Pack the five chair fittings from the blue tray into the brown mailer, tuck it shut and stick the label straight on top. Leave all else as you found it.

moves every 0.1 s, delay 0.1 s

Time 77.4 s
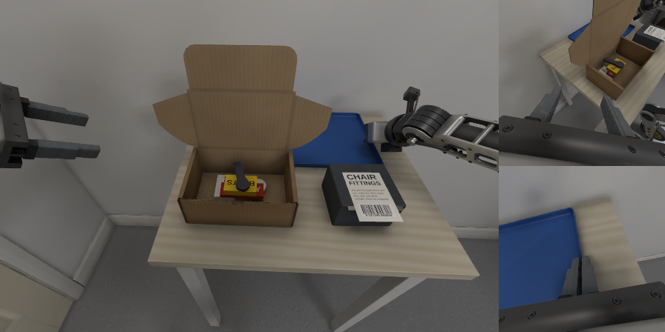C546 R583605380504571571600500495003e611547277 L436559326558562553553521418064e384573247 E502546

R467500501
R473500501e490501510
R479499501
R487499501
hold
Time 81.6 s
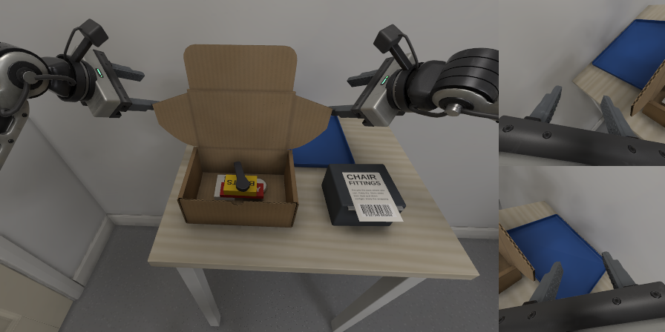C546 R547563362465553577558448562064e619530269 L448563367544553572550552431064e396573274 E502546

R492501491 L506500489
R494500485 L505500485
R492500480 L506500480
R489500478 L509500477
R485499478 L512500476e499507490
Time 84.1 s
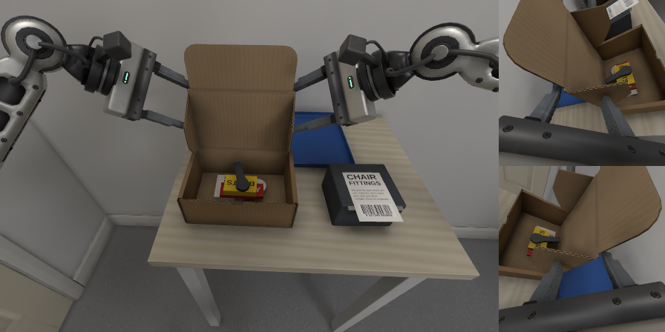C546 R520561347428561534481436574064e613525279 L473561349576560526474564428064e399567282 E502546

R497500499501493498500 L502500500501507501500
hold
R499500500
hold
hold
R499499498504500500500 L500500498504499500500e500506495
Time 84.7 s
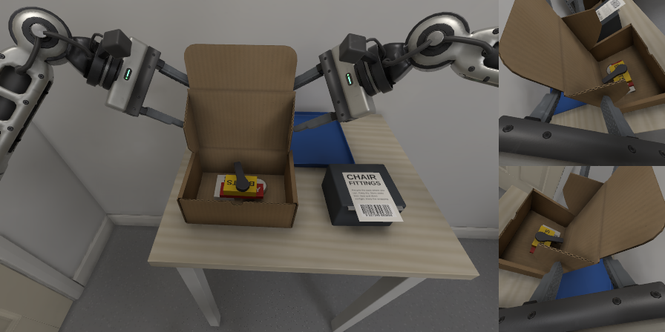C546 R519561347427562528473436572064e611527281 L473561349576561520466564431064e401566285 E502546

R499499496509500500500 L500500496509500500500
R500499495511500500500 L500499494511500499500
R500500494511500500500 L500500493511500499500
R499501492511500500500 L500501492511500499500
R499502490511500500500 L501502490512500499500
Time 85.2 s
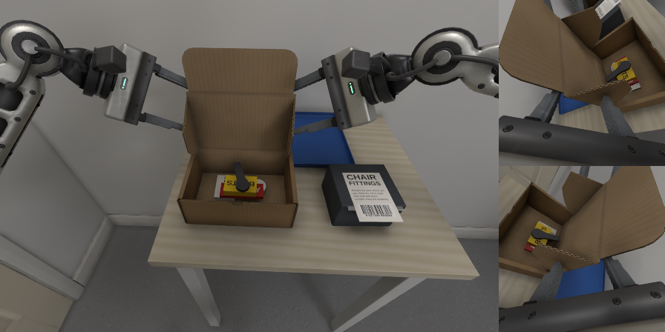C546 R519561344427558536472426561064e614527277 L473561347577557529467574442064e399569280 E502546

R499502490512500500500 L501502490512500499500
R499503490512500499500 L500503490511500500500
R499504490511500499500 L500504490511500500500
R499504489511500500500 L500504489511500499500
R499505489511500500500 L500505490511500499500
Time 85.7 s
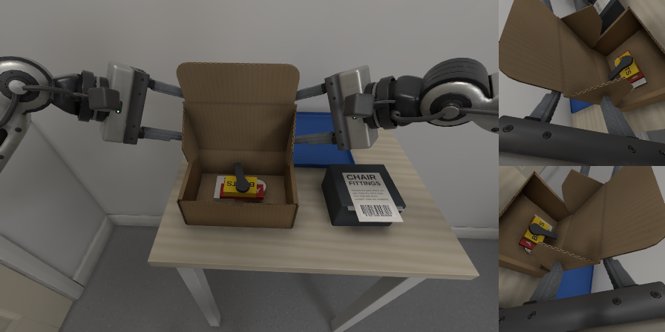C546 R519562339428549548471415544064e618528272 L473562341577549540467585459064e394574270 E502546

R499505490511500500500 L500505490511500499500
R498506491511500500500 L500506490512500499500
R499506491511500499500 L500506490511500499500
R501508488508500500500 L499508489507500500500
R502510486 L497510487503500500500
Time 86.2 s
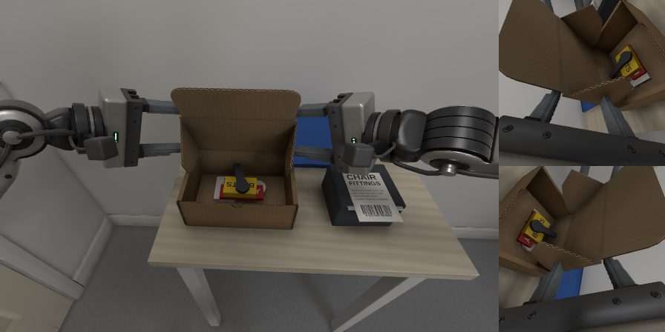C546 R518564334428539557470408525064e620536267 L472564336578538550469592478064e391578258 E502546

R502510487497500500500e504500493 L497509487498500499500
R501508489493500500500 L498507488493501499500
R501506491490500501500 L498506490489501500500
R500505492488499502500 L499506491488501501500
R500505492488499501500 L500505492489501500500
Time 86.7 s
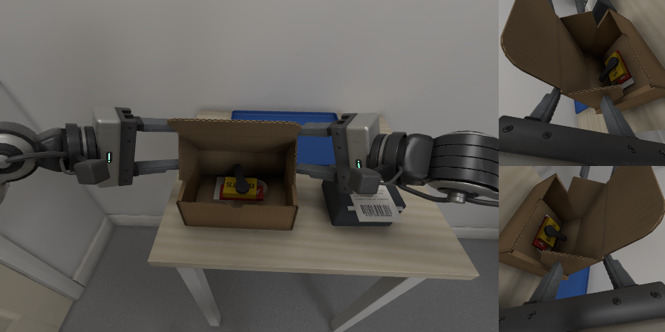C546 R519569327427541555471409531064e622536263 L471569329578541547469591472064e388577252 E502546

R500505492489499501500 L500505492489501500500
R499504493489500501500 L499505493488500500500
R500503494489500501500 L499504493488500500500
R500504493489499501500 L499504493489501501500
R499503493489499501500 L500504493489501501500
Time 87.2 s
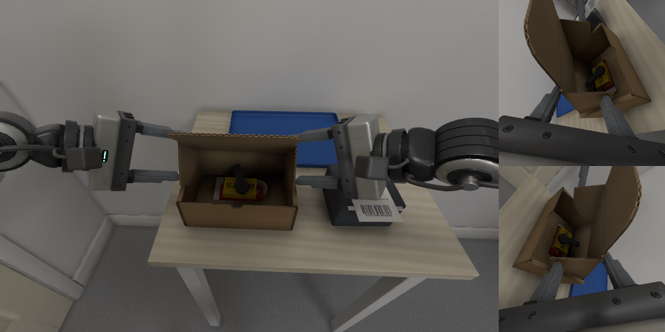C546 R519571323426550544473417549064e622532264 L471571325579550536469583454064e387574254 E502546

R499503493488499501500 L500504494488501500500
R499504494488499501500 L500504493488501500500
R500504494489500501500 L500504493489501500500
R500503494489500501500 L500504494489501500500
R500502494489499501500e499497504 L500503495489501501500
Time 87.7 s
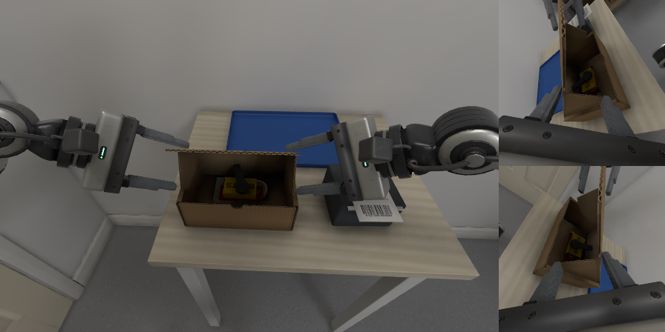C546 R519573319424557532474429565064e621530265 L471573321579557524468571438064e386572257 E502546

R500502495489499501500 L500502495488500501500e502500508
R500502495489499501500 L500502495488500500500e503502508
R500502496488500501500 L500502495489501500500
R499502496489500501500 L500502496490501500500
R500501497490500501500 L500502496490501501500
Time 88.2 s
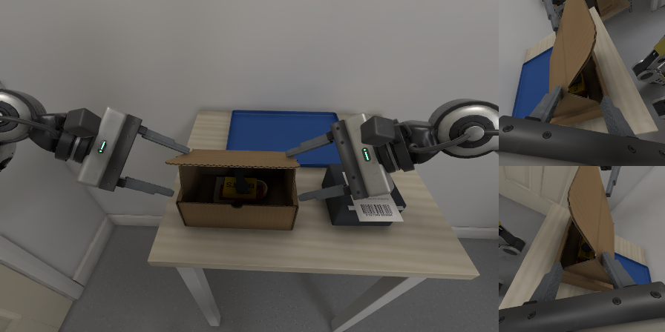C546 R519574316422560518475444579064e621530267 L470573319579561510467556424064e387571261 E502546

R505493499493500501500 L500502497493500501500
R510484501496501500500 L500502498496500500500
R511476503496505500500
R508473504495510501500
R504474504494514501500e502485493
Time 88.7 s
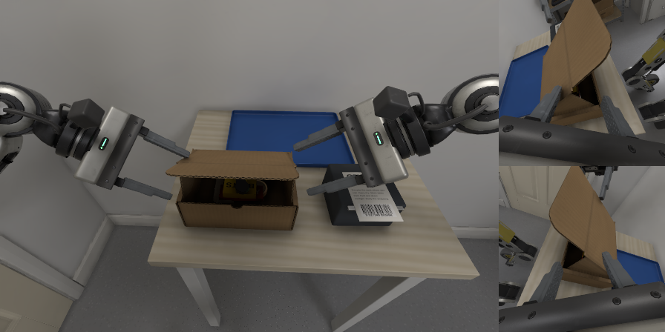C546 R522568316422561513478454586064e621528265 L470574317579561503466548419064e388571263 E502546

R499476503494516501500
R494479502494517501500
R492483501493517501500
R488486500493517501500
R486489499493517501500
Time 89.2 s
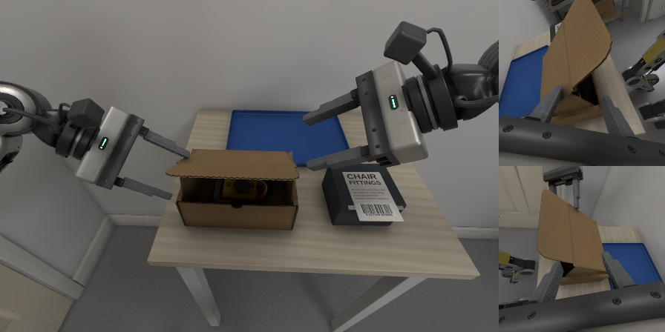C546 R521555318427562528505464593064e622520263 L470574317579561503466548419064e388571263 E502546

R483491498492517502500
R481493497492517502500
R479495496493517501500
R479495496493517501500e478477522
R479495496493518502500e475477522
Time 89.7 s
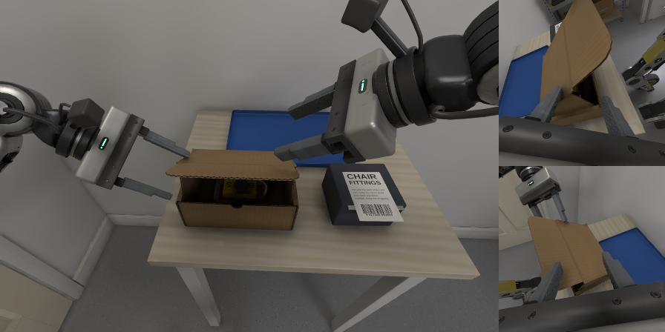C546 R512551316437566541535477591064e615511272 L470574317579561503466548419064e388571263 E502546

R480496496493518502500
R482497496492517502500
R483496496492517502500
R485496496493517502500
R487497497493517501500
